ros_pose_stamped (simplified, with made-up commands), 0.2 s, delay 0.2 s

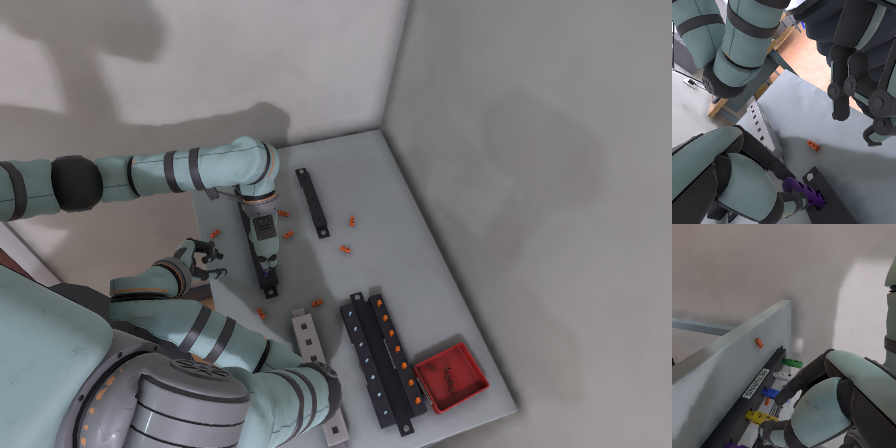R 334 -65 85, 48 -52 -71, 74 67 0, 10, tips 12 23 105, 13 55 105, 6 36 62. L 381 -133 66, -1 -1 -100, 71 70 -2, 3, tips 13 -27 104, 13 -49 105, 6 -37 53. Base. Camera 40 -359 865, 51 15 -85, 41 -91 9
right_pose: {position: {x: 0.3337, y: -0.0653, z: 0.0850}, orientation: {x: 0.374, y: 0.846, z: -0.153, w: 0.349}}
right_gripper: {position: 0.0102}
right_thumb: {thumb_x: 0.0123, thumb_y: 0.0231, thumb_z: 0.1048}
right_index: {index_x: 0.0128, index_y: 0.0554, index_z: 0.1054}
right_middle: {middle_x: 0.0058, middle_y: 0.0364, middle_z: 0.0621}
left_pose: {position: {x: 0.3808, y: -0.1332, z: 0.0664}, orientation: {x: -0.386, y: -0.923, z: 0.008, w: 0.003}}
left_gripper: {position: 0.0030}
left_thumb: {thumb_x: 0.0132, thumb_y: -0.0274, thumb_z: 0.1043}
left_index: {index_x: 0.0134, index_y: -0.0487, index_z: 0.1054}
left_middle: {middle_x: 0.0056, middle_y: -0.0374, middle_z: 0.0532}
base: {forward: 0.0000, left: 0.0000, turn_left: 0.000}

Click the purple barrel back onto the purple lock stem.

right_pose: {position: {x: 0.3340, y: -0.0655, z: 0.0850}, orientation: {x: 0.374, y: 0.846, z: -0.153, w: 0.349}}
right_gripper: {position: 0.0103}
right_thumb: {thumb_x: 0.0124, thumb_y: 0.0228, thumb_z: 0.1048}
right_index: {index_x: 0.0123, index_y: 0.0552, index_z: 0.1055}
right_middle: {middle_x: 0.0057, middle_y: 0.0363, middle_z: 0.0617}
left_pose: {position: {x: 0.3820, y: -0.1327, z: 0.0579}, orientation: {x: -0.394, y: -0.919, z: 0.008, w: 0.003}}
left_gripper: {position: 0.0000}
left_thumb: {thumb_x: 0.0167, thumb_y: -0.0572, thumb_z: 0.0903}
left_index: {index_x: 0.0193, index_y: -0.0203, index_z: 0.0897}
left_middle: {middle_x: 0.0055, middle_y: -0.0374, middle_z: 0.0530}
base: {forward: 0.0001, left: 0.0000, turn_left: 0.000}
